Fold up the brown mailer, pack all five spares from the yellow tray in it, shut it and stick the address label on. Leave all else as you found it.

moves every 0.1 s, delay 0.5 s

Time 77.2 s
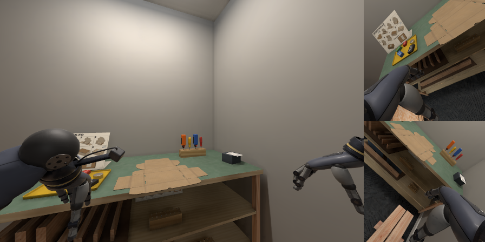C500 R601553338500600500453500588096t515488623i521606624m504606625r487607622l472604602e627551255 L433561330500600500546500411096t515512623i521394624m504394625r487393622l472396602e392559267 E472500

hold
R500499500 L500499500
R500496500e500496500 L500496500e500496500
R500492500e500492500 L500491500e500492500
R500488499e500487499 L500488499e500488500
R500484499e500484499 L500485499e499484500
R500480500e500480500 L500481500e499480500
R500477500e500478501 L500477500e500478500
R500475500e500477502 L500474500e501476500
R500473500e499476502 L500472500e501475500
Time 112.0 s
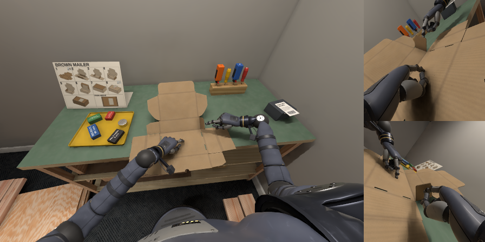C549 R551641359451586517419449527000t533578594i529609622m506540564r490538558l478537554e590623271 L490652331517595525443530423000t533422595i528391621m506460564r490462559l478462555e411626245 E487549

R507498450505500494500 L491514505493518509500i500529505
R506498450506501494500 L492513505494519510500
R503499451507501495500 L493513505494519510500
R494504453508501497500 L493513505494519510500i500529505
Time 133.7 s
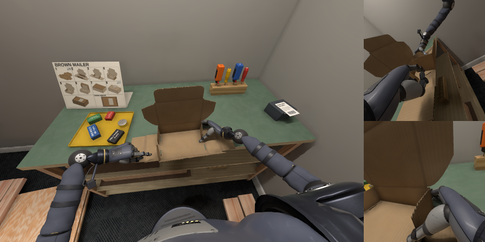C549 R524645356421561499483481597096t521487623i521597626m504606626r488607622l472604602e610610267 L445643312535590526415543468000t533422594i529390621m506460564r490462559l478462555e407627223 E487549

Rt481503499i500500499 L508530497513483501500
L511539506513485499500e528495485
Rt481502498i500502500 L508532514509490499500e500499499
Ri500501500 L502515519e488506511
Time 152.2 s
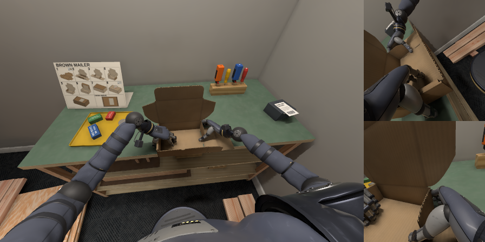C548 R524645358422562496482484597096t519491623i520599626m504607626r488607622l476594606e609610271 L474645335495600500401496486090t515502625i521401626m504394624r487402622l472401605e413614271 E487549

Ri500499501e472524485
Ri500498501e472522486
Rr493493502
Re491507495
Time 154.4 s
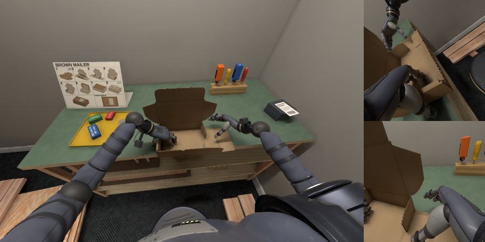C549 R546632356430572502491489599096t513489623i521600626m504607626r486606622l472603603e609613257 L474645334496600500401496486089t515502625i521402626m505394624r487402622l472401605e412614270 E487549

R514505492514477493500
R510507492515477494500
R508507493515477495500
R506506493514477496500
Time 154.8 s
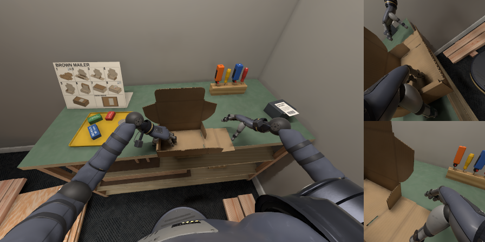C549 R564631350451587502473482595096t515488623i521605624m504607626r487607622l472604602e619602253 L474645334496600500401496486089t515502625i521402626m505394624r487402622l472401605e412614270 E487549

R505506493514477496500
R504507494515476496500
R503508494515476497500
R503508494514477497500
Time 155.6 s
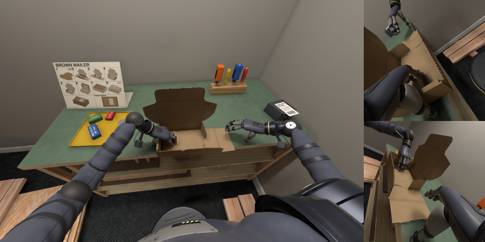C549 R572635342460591513419459541096t515488623i521604625m504607626r487607622l472604602e617605251 L474645334496600500401496486089t515502625i521402626m505394624r487402622l472401605e412614270 E487549

hold
hold
hold
R501502503
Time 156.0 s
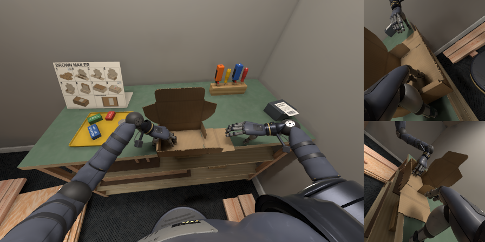C549 R572637340459590517411457512096t515488623i521604625m504607626r487607622l472604602e616606255 L474645334496600500401496486089t515502625i521402626m505394624r487402622l472401605e412614270 E487549

R501502504
hold
hold
R500502502
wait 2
Rt513503501i501507497m500502500
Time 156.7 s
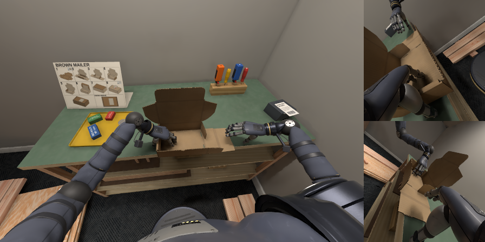C549 R572638341459590517411457513096t515488623i521604625m504607626r487607622l472604602e616606256 L474645334496600500401496486089t515502625i521402626m505394624r487402622l472401605e412614270 E487549

Rt544534499i502520490m500511497r500506498l499501499
Rt558565483i504530482m500531489r498516493l497504498
Rt541587462i505532476m501540480r496530483l493511492
Rt496585454i503520483m501527485l490519483
Ri502508491m500513490r497519485l492513488
Rt480523487m500505495r499509491
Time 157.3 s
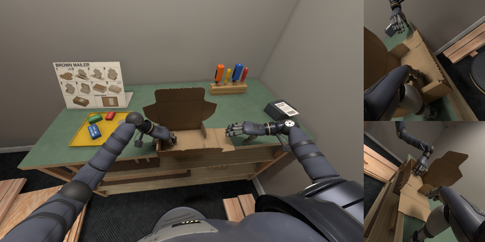C549 R572638341459590517411457513096t518488623i521605624m504607626r487607622l472604602e616607256 L474645334496600500401496486089t515502625i521402626m505394624r487402622l472401605e412614270 E487549

R500501502t491504500i501499500m500497503l498500499
Rt496494509i502490508m500454522r501479515l500494505
Rt492486515i502480514m501404504r504425518l505459517
Rt484481515i502481512m501403461r507398481l514425498
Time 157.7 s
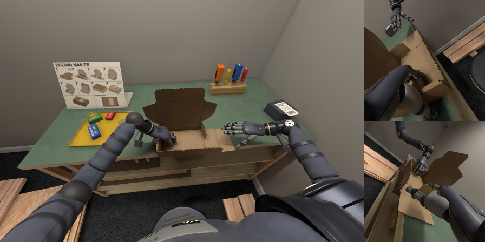C549 R572638341459590517411457513048t578579588i526638604m504647608r484635607l465615594e616607256 L474645334496600500401496486089t515502625i521402626m505394624r487402622l472401605e412614270 E487549

Rt479482512i501488506m500443439r506425444l515428463
Rt486489504r503471448l504461452
Rt493498498i500498500l506492471
Rt498498499i501501499m500500495r500500494l504501492
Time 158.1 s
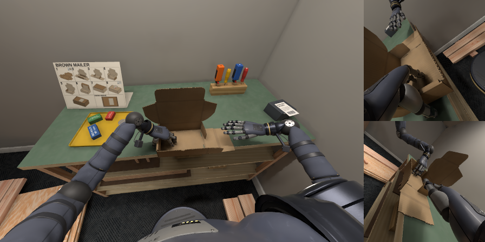C549 R572638341459590517411457513020t556601579i527634608m504637616r483638603l461618590e616607256 L474645334496600500401496486089t515502625i521402626m505394624r487402622l472401605e412614270 E487549

R500503501r500501495l502502496
R498514490500503502500t500499501i501503498
R497526477501506506500t500499500i500503498
R498526466501505506500i500503498l500500499
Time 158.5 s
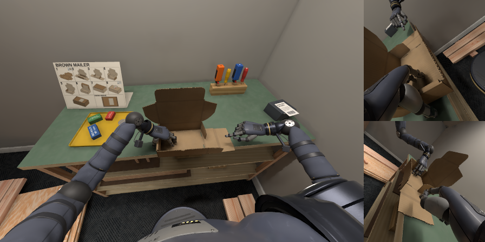C549 R572638341459590517411457513000t535580595i528610623m505540569r490537567l475535566e616607256 L474645334496600500401496486089t515502625i521402626m505394624r487402622l472401605e412614270 E487549

R500519462501503505500i500503497
R497513463501501504500e492502460
R491510467500501503500i500498500
R477508478500503501500i500502499
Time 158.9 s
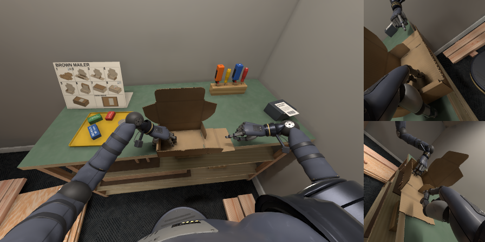C549 R572640339458589518411456514000t533578594i529607624m505540564r490537559l478537555e615608253 L475645334496600500401496486089t515502625i521402626m505394624r487402622l472401605e412614270 E487549

R466506492500504500500
R475502514499499500500
R492499535498492499500
R496497544497488497500
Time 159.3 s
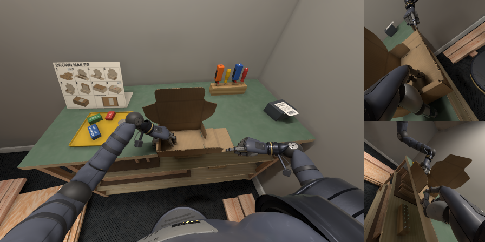C549 R571648323452585522416448518000t533578594i528608622m505540564r490538558l478537555e609612235 L474645334496600500401496486089t515502625i521402626m505394624r487402622l472401605e412614270 E487549

R490496543495488495500
R480496537495488494500
R472496530496488495500
R467497521496488495500
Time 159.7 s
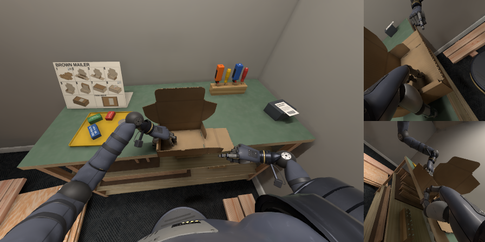C548 R560650319452585523417448520000t533578594i528610621m505540564r490538558l478537555e606614229 L475645335496600500401496486089t515502625i521402626m505394624r487402622l472401605e413614270 E487549

R464498512496489495500
R464498501497489496500
R466499492497488496500
R472501483497488496500
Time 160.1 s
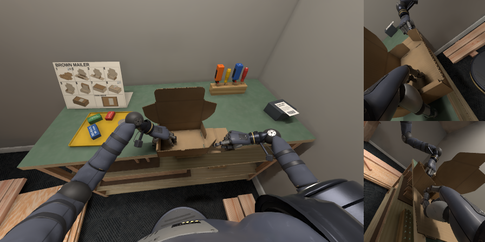C549 R555648335454589509412454507000t533578594i529610621m505540564r490538558l478537555e608614256 L474645334496600500401496486089t515502625i521402626m505394624r487402622l472401605e412614270 E487549

R479502479497488497500i501502499
R489502485498492498500
R497501497499498500500
R508502510500505502500
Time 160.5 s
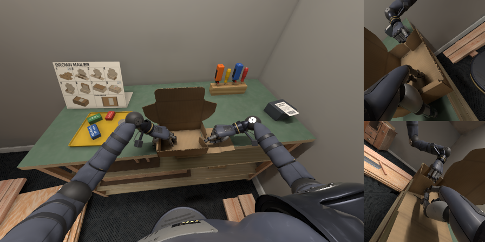C549 R540647339460592497409460493000t533578594i528609622m505540564r490538558l478537555e603614272 L474645334496600500401496486089t515502625i521402626m505394624r487402622l472401605e412614270 E487549

R517501522502510503500
R529501524504513504500i502502500
R537502517504514505500
R540503503504514505500i500499500
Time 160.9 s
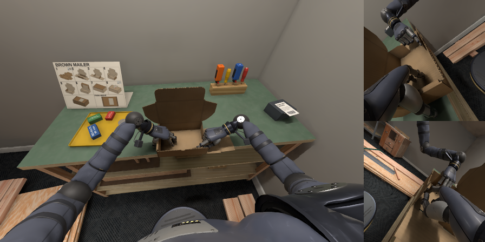C549 R531647332466593488409464480000t533578594i526608622m505540564r490538558l478537554e601615275 L475645334496600500401496486089t515502625i521402626m505394624r487402622l472401605e412614270 E487549

R540504492504514504500
R536502478506514501500i499499500
R530500466508514497500
R526499459510515495500
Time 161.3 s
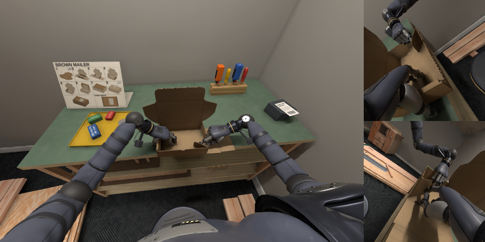C549 R538647338461592495408461490000t533578594i529611621m505540564r490538558l478537554e603615273 L475645334496600500401496486089t515502625i521402626m505394624r487402622l472401605e413614270 E487549

R524500459511517495500
R519503463512519497500
R514505470512519499500
R506511479513520500500
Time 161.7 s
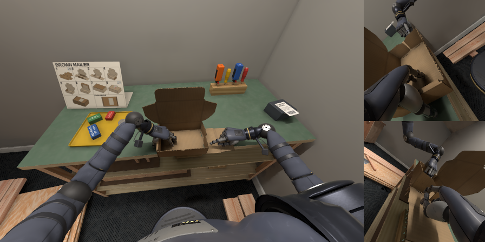C549 R555648335457590511410456507000t533578594i529610621m505540564r490538558l478537554e610613255 L474645334496600500401496486089t515502625i521402627m505394624r487402622l472401605e412614270 E487549

R499519488513520502500
R492531497513517504500e449512474
R488540505511514504500e463512490
R490530514507509503500e487509504
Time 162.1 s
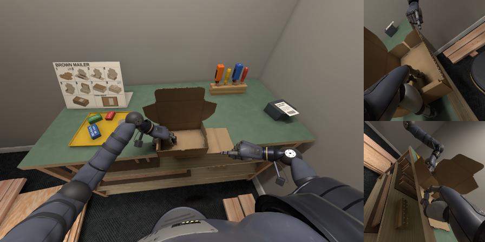C549 R565647318468588536412459522000t533578594i529610621m505540564r490538558l478537554e606610221 L474645335496600500401496486089t515502625i521402626m505394624r487402622l472401605e412614270 E487549

R493511521e506507513
R495501524
R496499524
R498490518498495500500e515504518
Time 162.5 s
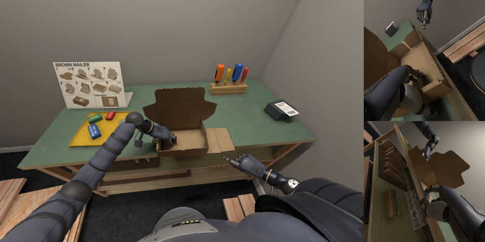C548 R566654313480577560422450537000t533578594i529610621m505540564r490538558l478537554e585613202 L475645335496600500401496486089t515502625i521402626m505394624r487402622l472401605e413614270 E487549

R501481512496489501500e526497519
R502479511495483503500
R501481513493478504500
R498481513489478502500
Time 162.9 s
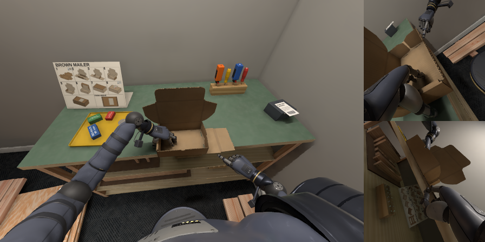C549 R563661320483573566426446540000t533578594i529610621m505540564r490538558l478537554e583617206 L474645334496600500401496486089t515502625i521402626m505394624r487402622l472401605e412614270 E487549

R495480513486479499500
R491481513485480496500i499503499
R488482514484481496500
R483484516483483496500i499504499
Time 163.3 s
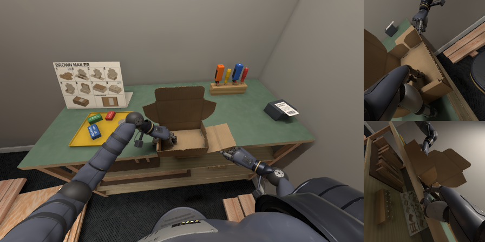C549 R562655325472575560421446531000t533578594i530608622m505540564r490538558l478537554e593617215 L475645335496600500401496486089t515502625i521402626m505394624r487402622l472401605e413614270 E487549

R479485520484486497500
R479485524489488497500
R481484525495490497500i499504498
R487479523498492498500
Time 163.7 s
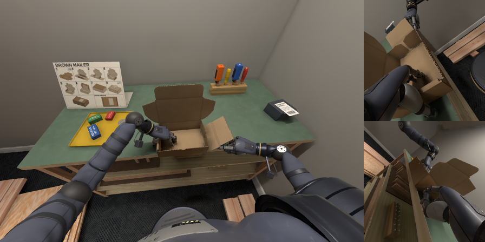C549 R559647329458584533414452513000t533578594i529608622m505540564r490538558l478537554e610611237 L474645335496600500401496486089t515502625i520402626m504394624r487402622l472401605e412614270 E487549

R495473519500494499500i499505498
R500470513500497499500
R502471508500499499500i501503499
R501481504
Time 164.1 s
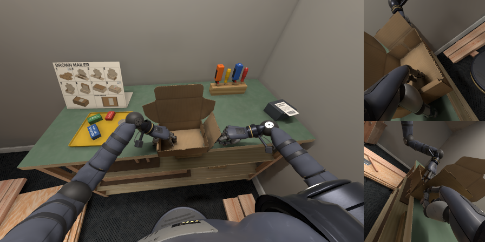C549 R551641336458591504409458503000t533578594i529608622m505540564r490538558l478537554e615606262 L474645334496600500401496486089t515502625i520402626m504394624r487402622l472401605e412614270 E487549

hold
Ri501501499
R500501502
Ri500498501
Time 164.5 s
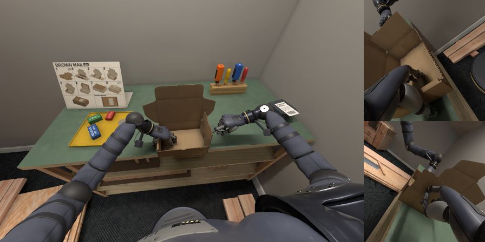C549 R549629343461592499408461495000t533578594i527611621m505540564r490538558l478537554e614603275 L475645334496600500401496486089t515501625i520402626m504394624r487402622l472401605e412614270 E487549

Rt499495507i499498501m500499503r500500501
Rt497476522i497497502m500499519r500497512l500499502
Rt491442532i496497503m500523551r499507543l501497524
Rt487431523i495496502m499554555r497541560l498517549
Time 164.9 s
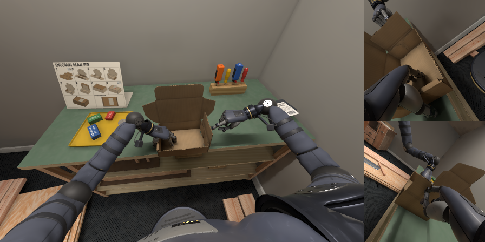C549 R549624344461592500408461495000t533578594i528611621m505540564r490538558l478537554e614601276 L475645335496600500401496486089t515501625i520402626m504394624r487402622l472401605e412614270 E487549

Rt486438506m499564536r498568546l493556547
Rt490462497i497500501m499544510r499554519l491566522
Rt495481496i498501500m500520500r500527501l497544499
Ri498501500r500513498l501517494
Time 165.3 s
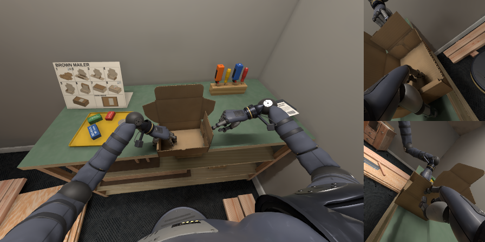C549 R549624344461592499408461495000t532564610i527608622m505538578r490535567l478536557e614601276 L475645335496600500401496486089t515501625i520402626m504394624r487402622l472401605e412614270 E487549

Ri498502499l501508496
hold
hold
Ri500501500
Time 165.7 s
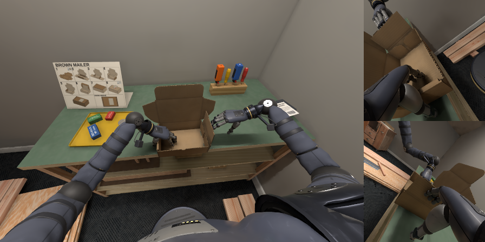C549 R549624344461592499408461495096t516492624i522604624m504602626r488597623l471593608e614601276 L475645335496600500401496486089t515501625i520402626m504394624r487402622l472401605e412614270 E487549

Ri501501500
Ri501500500
Ri501499500
Ri501498500
Ri500500501
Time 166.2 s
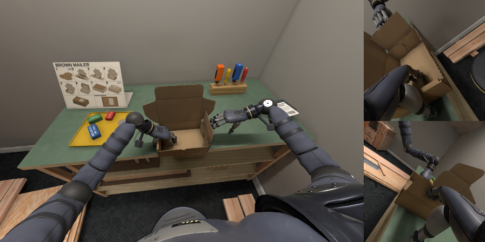C549 R549624344461592500408461495096t515488623i520605624m504606625r488607622l472604603e614601276 L475645335496600500401496486089t515501625i520402626m504394624r487402622l472401605e412614270 E487549

Ri500502500
Rm499501500
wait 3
R498500501m501500500
R491496499500499500500e501497503
R484493497
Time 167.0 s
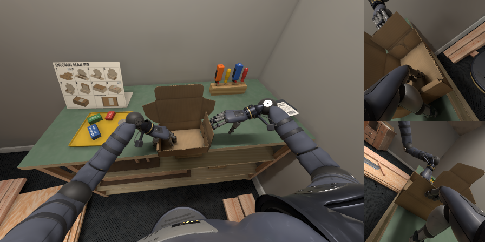C549 R549624344461592499408461495096t515488623i521605624m504607626r488607622l472604602e614601276 L475645335496600500401496486089t515501625i520402626m504394624r487402622l472401605e412614270 E487549

R479497498500499499500
R476505499500499498500i500502499
R477512500500500497500
R480516500500500496500m499502499
R484519500500500495500i500500501
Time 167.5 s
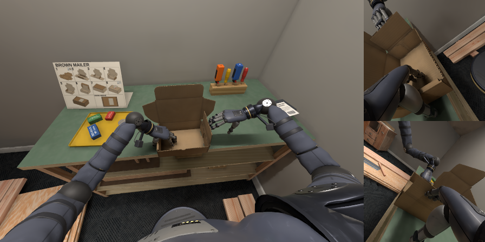C549 R547623343461592499408461494096t515488623i521605624m504606626r488607622l472604602e615600276 L474645335496600500401496486089t515501625i520402626m504394624r487402622l472401605e412614270 E487549

R487521500500500493500m499503499
R491521501500500490500
R494518501501500490500m500502500
R498511501501500493500m500501501
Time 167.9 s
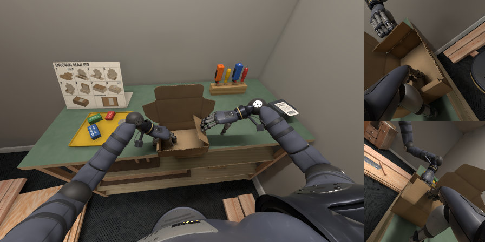C549 R538625342464593499407464493096t515488623i521606624m505605626r488607622l472604602e612602279 L474645335496600500401496486089t515501625i520402626m504394624r487402622l472401605e412614270 E487549

R500505502
Rm500499501
hold
Rm501498501
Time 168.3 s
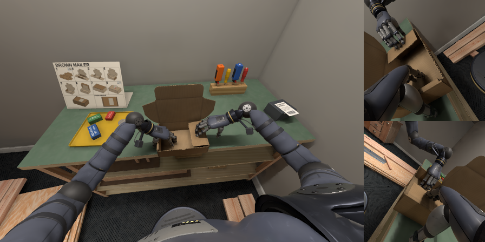C549 R533633342475597499403475493096t515488623i521605624m504607624r488607622l472604602e609604281 L475645335496600500401496486089t515501625i520402626m504394624r487402622l472401605e412614270 E487549

hold
Rm500498500
R497501501t500514502r500492500l500494503
R491501501499500499500t500517502r500488500l500491505
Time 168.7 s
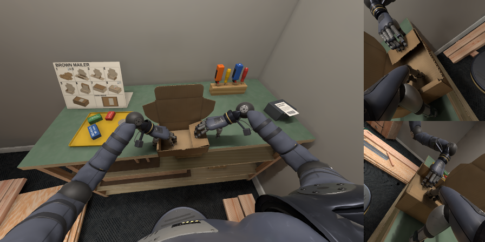C549 R533635342479598500403479493096t515488623i521606624m504608625r488607622l472604602e609604282 L475645335496600500401496486089t515501625i520402626m504394624r487402622l472401605e412614270 E487549

R486500501t500515501r500488500l500490505
R485500501500500498500t500511500r500502500l500489503
R488502501500500494500t499510500l501489502
R494507502501499488500t500504500i500495502m500496500r500502500l500508497
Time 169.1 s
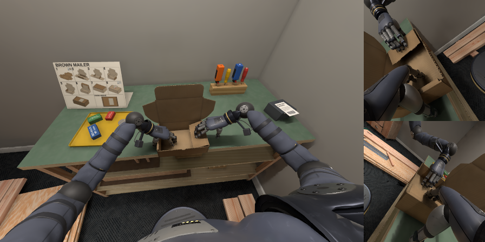C549 R533635342479598500403479493096t515488623i521606624m504608625r488607622l472604603e609604282 L475645335496600500401496486089t515501625i520402626m504394624r487402622l472401605e412614270 E487549

R500513502501498486500t501517498i500485503m500490501l500510496
R503519502501498489500t502531494i500477503m500486501r500496501
R506522499500498493500t502530492i500479501m500488500r500495501l500501500
R508521494t501519495m500489499l500499501
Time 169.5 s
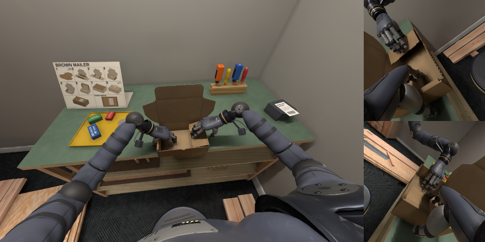C549 R527635341481598500402481493083t515508625i521605624m504606625r488599622l472588610e606605284 L475645335496600500401496486089t515501625i520402626m504394624r487402622l472401605e412614270 E487549

R505517492t502517495i500485498m500490499l500492503
Rt503516495i500486497m500490499r500498500l500489503
R499503499t503519493i500484496m500488498l500487501
Rt503512497i500489498m500493499l500490500
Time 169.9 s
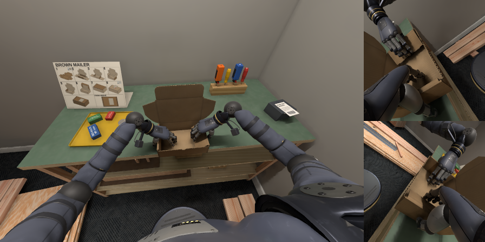C549 R528641341499600501400499490049t516528623i521590627m504594626r488597622l472596606e604605288 L475645335496600500401496486089t515501626i520402626m504394623r487402622l472401605e413614270 E487549

Rt502505500i500494499m500499500r500500499
Rt502500501i500497500m500501501r500501499
R498503500t503511497i500493499m500499500r500499500
Rt504525489i500486498m500494499r500495500
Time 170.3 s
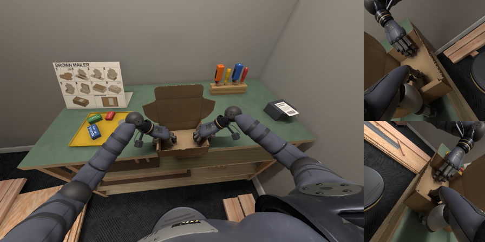C549 R530645339500600501401500490027t515538620i521579626m504581625r488593623l472586610e605605286 L474645335496600500401496486089t515501625i520402626m504394623r487402622l472401605e412614270 E487549

Rt504529486i500484497m500492499
Rt505530485i500481496m500491498r500495500l500498500
Ri500480496r500495500l500497500
Rt505530484m501491498r500494500l500497500
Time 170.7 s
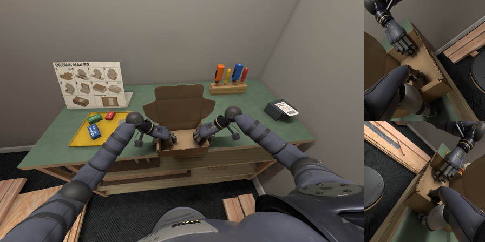C549 R530645339500600501401500490027t515536622i520577625m504579625r488593622l472579609e605605286 L475645335496600500401496486089t515501625i520402626m504394623r487402622l472401605e412614270 E487549

Rt505531484i500482496r500494499l500497500
Rm500494499r500494499l500497500
Rt505531483i500484496m500495499r500494499l500497500
Rr500495500
